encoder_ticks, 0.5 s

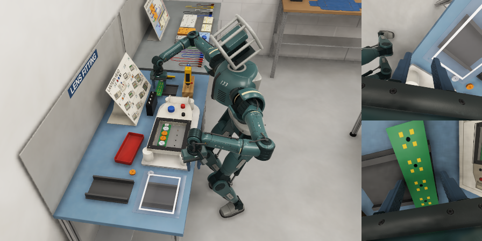R joints 101 82 -116 105 -92 76 -44, 387 -443 24, 0 0 -100, 92 -40 0, 66. L joints 117 79 -107 104 98 -98 -66, 399 422 173, 1 -1 -100, 100 -1 1, 38. Torso joints 379. Base. Camera 684 1334 1364, -18 -71 -68, -97 26 -2
3199,2984,734,3237,997,2908,1545,66,3383,2952,832,3236,3159,936,1301,38,379,0,0,2048

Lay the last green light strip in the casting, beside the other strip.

3199,2984,734,3237,997,2908,1545,39,3383,2952,832,3236,3159,936,1301,38,379,0,0,2048
